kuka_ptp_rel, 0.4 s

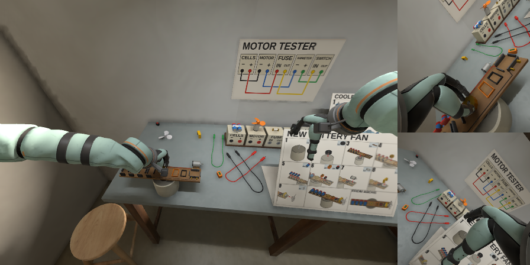R joints 60 77 -26 127 108 -112 95, 449 -255 1117, 0 0 -100, 100 1 0, 81, tips 13 -10 103, 18 89 104, 3 90 105. L joints 90 70 -94 128 65 -73 108, 458 170 951, 0 0 -100, -99 11 0, 17, tips 12 -23 105, 18 -54 105, 3 -53 104. Torso joints 260. Base. Camera 135 7 1398, 77 7 -63, 8 -100 -1

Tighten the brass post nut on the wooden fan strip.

R: PTP_REL {A1 0.08, A2 -0.02, A3 -0.07, A4 0.06, A5 0.02, A6 -0.06, A7 0.11}
L: PTP_REL {A1 3.48, A2 5.14, A3 -6.10, A4 -8.49, A5 21.21, A6 34.64, A7 -72.77}
L: GRIP(17.7)
L: SET_middle({middle_x 0.8, middle_y -1.3, middle_z 1.4})
